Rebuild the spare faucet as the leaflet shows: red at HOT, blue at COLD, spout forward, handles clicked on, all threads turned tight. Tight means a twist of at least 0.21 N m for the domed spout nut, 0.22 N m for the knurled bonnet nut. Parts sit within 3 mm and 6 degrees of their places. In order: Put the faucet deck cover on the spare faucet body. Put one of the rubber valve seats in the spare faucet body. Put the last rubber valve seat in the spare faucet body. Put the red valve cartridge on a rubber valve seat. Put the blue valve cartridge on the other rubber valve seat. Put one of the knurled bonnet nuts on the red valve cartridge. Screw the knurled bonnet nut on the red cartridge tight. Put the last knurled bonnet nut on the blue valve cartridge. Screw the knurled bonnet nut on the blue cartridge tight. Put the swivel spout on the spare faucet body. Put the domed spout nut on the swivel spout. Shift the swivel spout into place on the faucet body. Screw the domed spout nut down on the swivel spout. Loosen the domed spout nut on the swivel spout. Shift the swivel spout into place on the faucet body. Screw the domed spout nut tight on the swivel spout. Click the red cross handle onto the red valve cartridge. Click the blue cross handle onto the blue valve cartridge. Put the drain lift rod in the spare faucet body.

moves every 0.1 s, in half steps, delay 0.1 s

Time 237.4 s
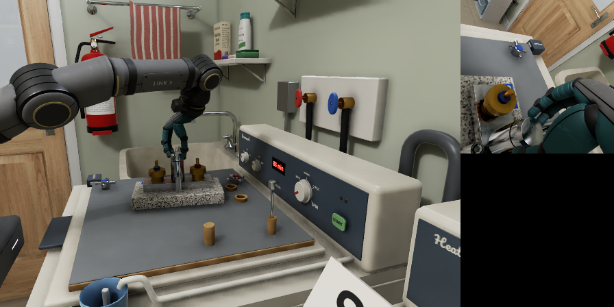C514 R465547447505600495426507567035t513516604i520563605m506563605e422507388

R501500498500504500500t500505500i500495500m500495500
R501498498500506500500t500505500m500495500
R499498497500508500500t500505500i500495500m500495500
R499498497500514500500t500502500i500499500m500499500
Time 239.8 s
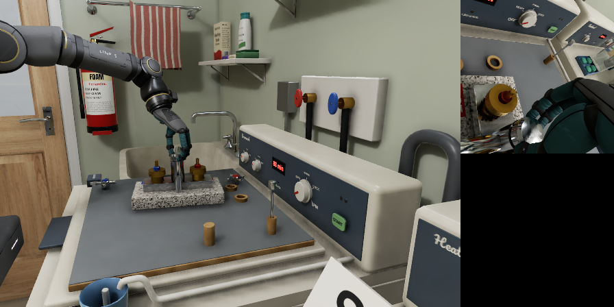C514 R465547447495600507567509426025t512520605i520557605m504557605e394487402

R498498499496556499500
Rt505517495
hold
hold
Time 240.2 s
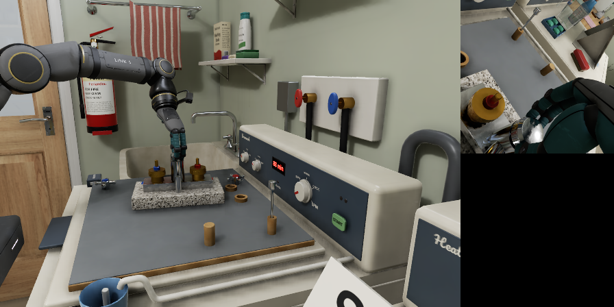C514 R465547447498600507539507408025t512520604i520558605m504557605e399496410

hold
R503498499499498502500t503513497i499495499m501495499
R503498499499494502500t501504500i500498500m500498500
R503498499499486502500t500499500i500501500m500501500
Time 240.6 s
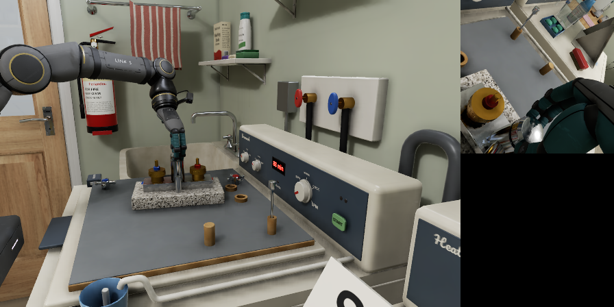C514 R465547447497600507539507408026t512520604i520558605m505558605e399496410

R503498499500472500500t500499500i500501500
R503498499500438500500t500499500i500502500m500502500
R500498500500404500500t500499500i500503500m500502500
R500498500500378500500t500498500m500503500
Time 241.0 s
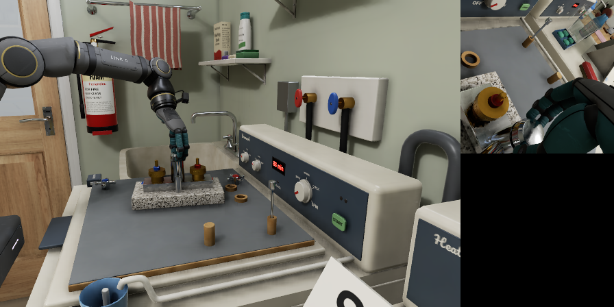C514 R466547447496600506556507418030t512517605i520560605m504559605e398493408

R498498499500366500500i500501500
R498498499500360500500
R498498499500358500500m500501500
R498498499501358498500i500501500
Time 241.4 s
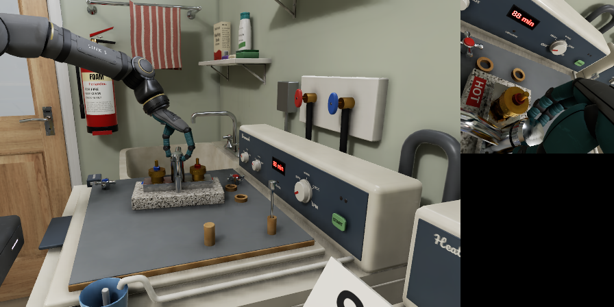C514 R465547447492600502596508475034t512516605i520561605m504562605e391481396

R500498500501358498500m501501500
R503498499501360498500
R504496499503360499500i500501500e546504434
R504496499503360499500
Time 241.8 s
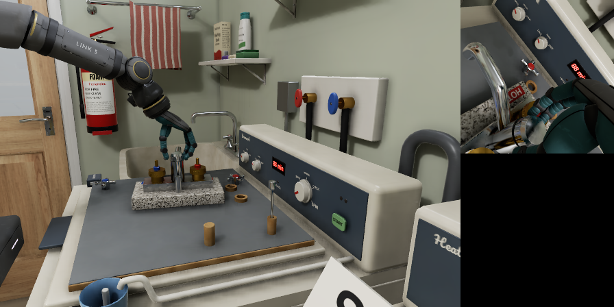C514 R465548447493600495587509549035t512516605i520562605m505563605e389477385

R504494499504358499500t501500500
R504494499506358500500
R502494501506356502500
R503494499506356502500
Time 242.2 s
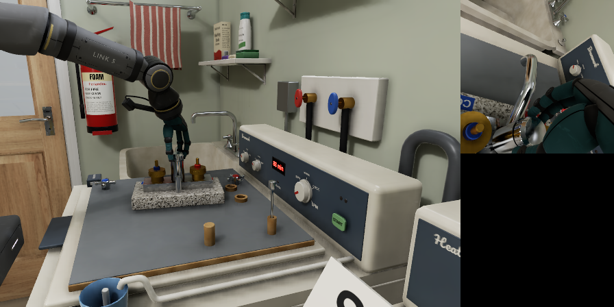C514 R465548447499600491528509595035t513516605i520563605m505563605e401481377

R503494499505356504500
R503496497503358503500
R501500496503366503500
R500502494501402503500
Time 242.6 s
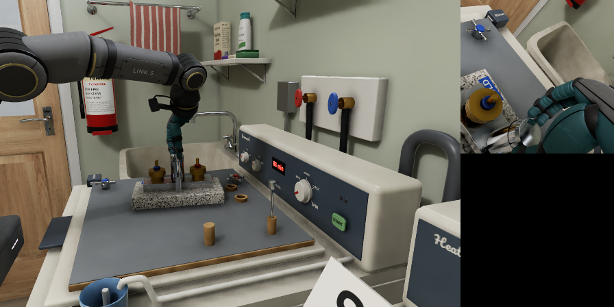C514 R465546447505600493453508588035t513516605i520563605m505563605e416494378

hold
R498502493499476502500
hold
hold
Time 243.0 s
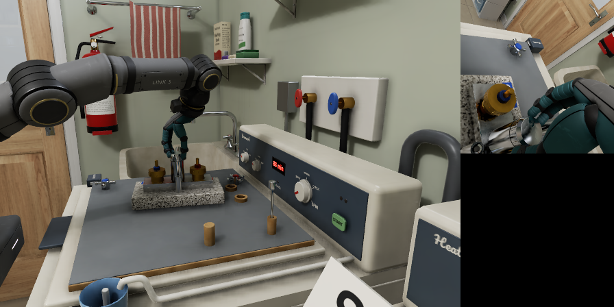C514 R465547447506600496427507568035t513516605i520563605m505563605e421506387

hold
R500500500499502502500t500503500i500498500m500497500
R501500498499504502500t500506500i500496500m500495500
Ri500496500m500495500
R501498498500506500500t500505500i500496500m500495500
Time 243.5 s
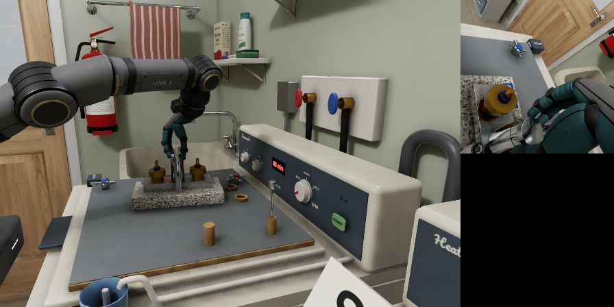C514 R465547447505600495427507568031t513518605i520561605m505561605e422506388

R501498498500514500500t500501500i500501500m500499500
R501498498500528500500t500507498i500498499m500497498
R501498498500562500500t501514497i499495499m500494498
R500500500500596500500t502518495i499492498m500492497
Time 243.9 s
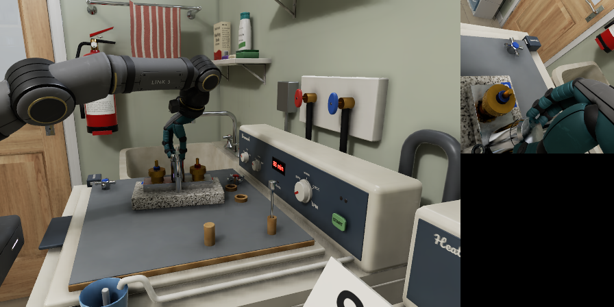C514 R465547447505600495432507573028t513519605i520560605m505559605e421504386

R498498499500622500500
R499498497500634500500i499492498
R499500497501638498500t503517495m499493498
R501500498501640498500i499493499
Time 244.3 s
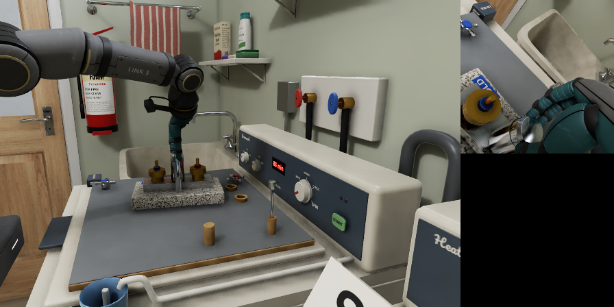C514 R466547447501600492482508598025t511521605i520558605m506557605e413490376

R501500498501640498500
R501498498503640499500
R501498498503640499500
R501498498503640499500
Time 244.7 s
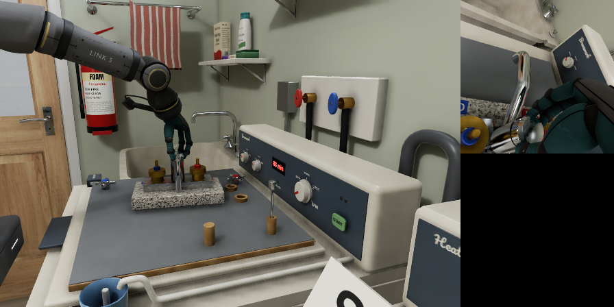C514 R465547447495600493555509583025t511521604i520559605m505557605e397479378

R500498500501642498500
R500498500499642496500
R502498501498642495500
R502498501498642495500
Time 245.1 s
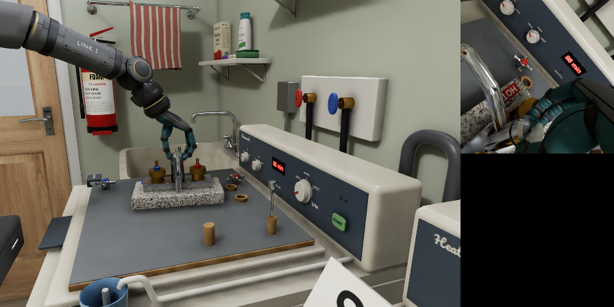C514 R465547447491600499597509522025t512521604i520559605m505558605e389477387

R503498499497642497500
R503498499497642497500t504517496i499492498
R503498499496642499500
R500498500496634499500
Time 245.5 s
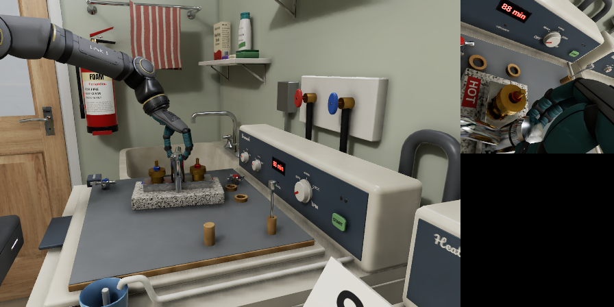C514 R465547447493600505585508449025t511520604i520558605m505557605e392483399

R500498500496598499500
R498498499498558499500t506519495
hold
hold
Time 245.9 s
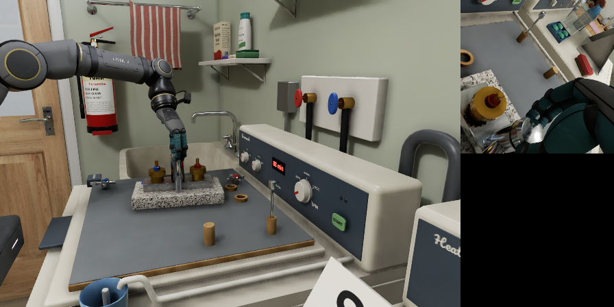C514 R465547447497600507542507410025t511520605i520558605m505557605e399495409

hold
hold
R503498499499498502500t504514497i499494499m500495499
R503498499499494502500t501505499i500498499m500498499
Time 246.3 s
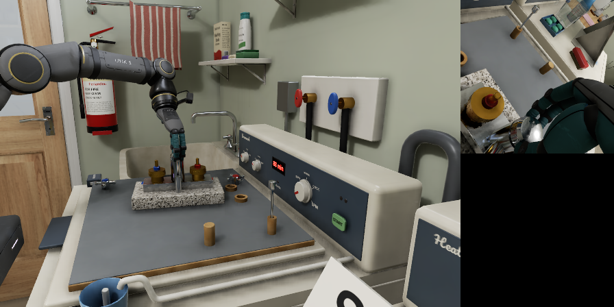C514 R465547447498600507538507408025t512520605i520558605m505557605e399496410

R503498499500486500500t500499500i500501500m500501500
R503498499500472500500t500499500i500501500m500501500
R502498501500438500500t500499500i500502500m500502500
R502498501498404499500t500498500i500503500m500503500
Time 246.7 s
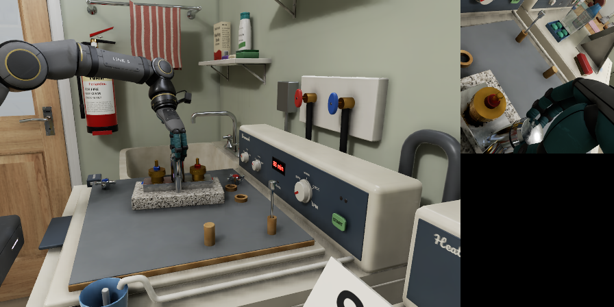C514 R465547447497600507546507412029t512518605i520560605m505558605e398495409

R500498500500378500500t500497500i500504500m500504500
R501498498500364500500t500496500i500501500
R498498499500360500500t500498500
R498498499500358500500t501499500
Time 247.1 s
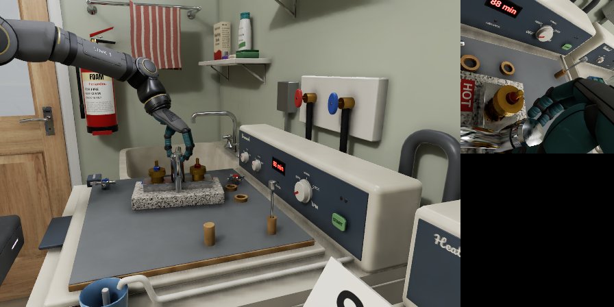C514 R466547447493600503590508457035t512515605i520563605m505562605e392484400

R498498499501358498500i500500501
R500498500501358498500t501501500m501501500
R503498499503360499500i500501500
R504496499503360499500e546504434
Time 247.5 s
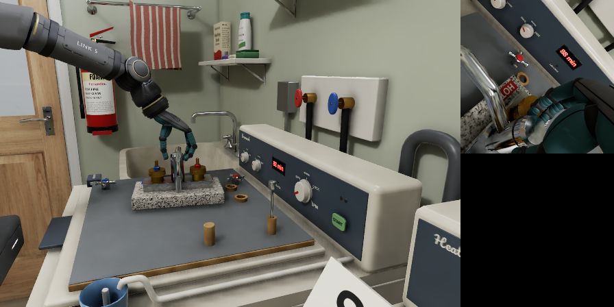C514 R465548447492600497594509533036t513515605i520562606m505563605e389477388

R504496499503360499500
R504494499504358499500
R504492501506358500500
R504492501506358502500
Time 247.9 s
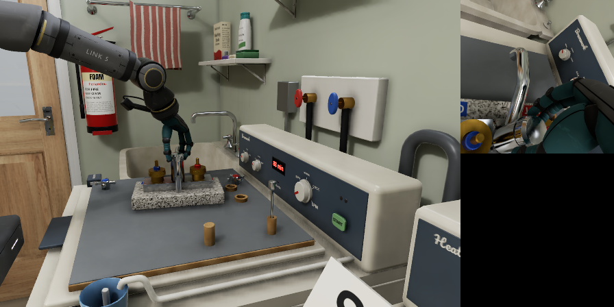C514 R465548447497600491546510588036t513515605i520563605m506564605e397479379

R503494499506358502500
R503496497505358504500
R501498496503358503500
R501500496503364503500
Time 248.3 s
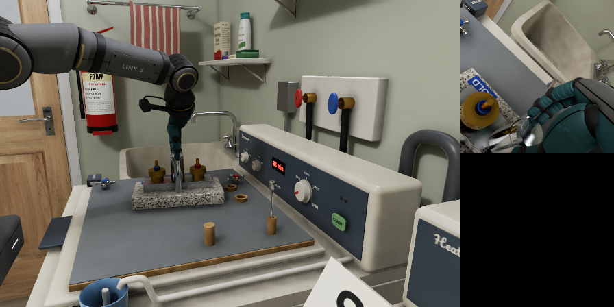C514 R465547447503600492471508595036t513515605i520563605m506564605e412490376

R499502496501400503500
hold
hold
hold
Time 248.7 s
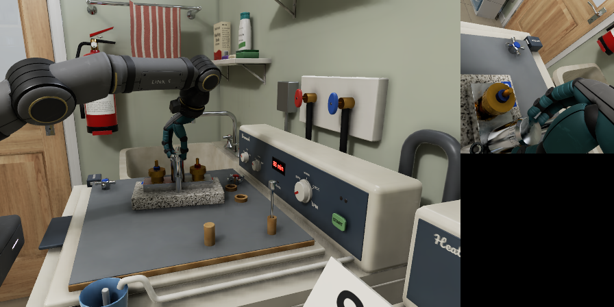C514 R465547447506600496428507569036t513515605i520563605m506564605e421505387

hold
hold
R501500498499502502500t500504500i500498500m500497500
R501500498500504500500t500506500i500495500m500495500
R501498498500506500500t500507499m500495500
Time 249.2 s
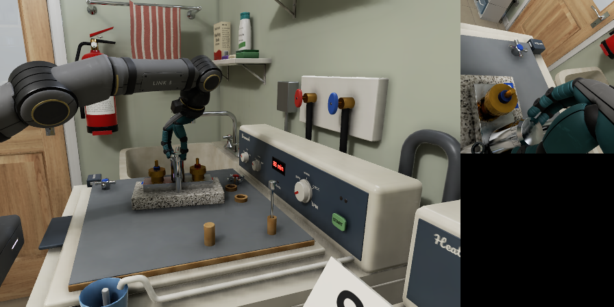C514 R465547447505600495426507567035t513516605i520563605m506563605e422506388

R501498498500508500500t500501499i500495500m500495500
R501498498500514500500t500502500i499500500m500499500
R501498498500526500500t501508499i499497500m500497499
R501498498500560500500t501515497i499495499m500495498
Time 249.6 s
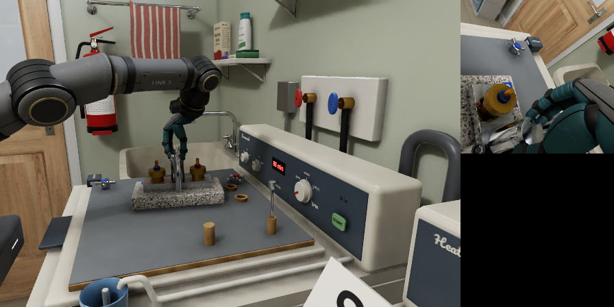C514 R465547447505600495429507570028t512518605i520559605m506559606e421505387

R501498498500594500500t502519495i499492498m499492497
R501498498500622500500
R501498498500634500500t502518495i499491498m499492497
R501500498503640499500
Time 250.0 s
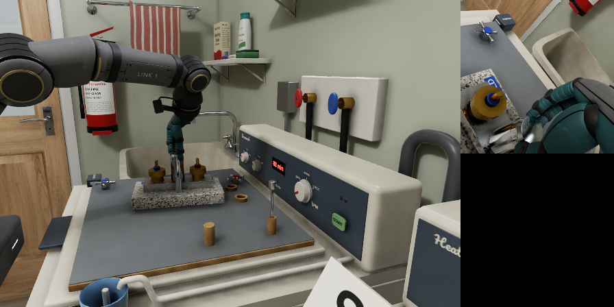C514 R466547447503600493464508593025t512520605i520558605m505558605e416494378

R501500498503640499500
R501500498501642498500i499492498m500493498
R501498498501640498500
R501498498501640498500
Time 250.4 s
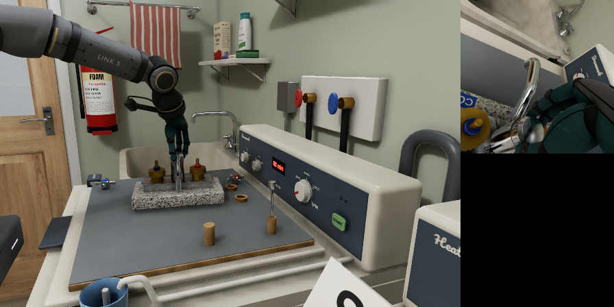C514 R465548447497600492538508592025t511520605i520558605m505558605e401481377

R501498498503640497500
R501498498501640496500
R501498498501640496500
R503498499499642497500
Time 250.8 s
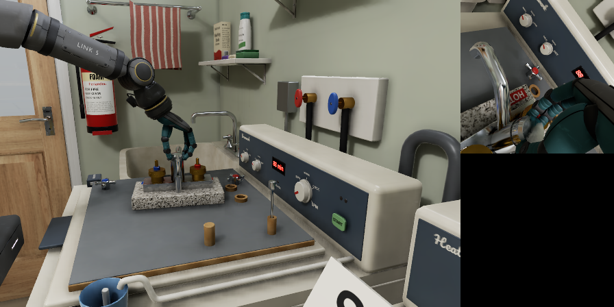C514 R465548447492600497591509540025t511521604i520559605m505558605e390476385

R503498499497642497500
R503498499497642497500t504517495m500491497
R503498499495642496500
R501498498496642499500
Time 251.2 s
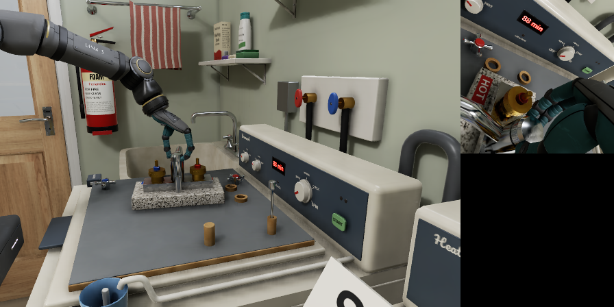C514 R465548447492600504594509466025t511521605i520558605m505558605e390481396

R500498500496634499500
R498498499496598499500t505519495m500493498
R498498499496556499500
hold
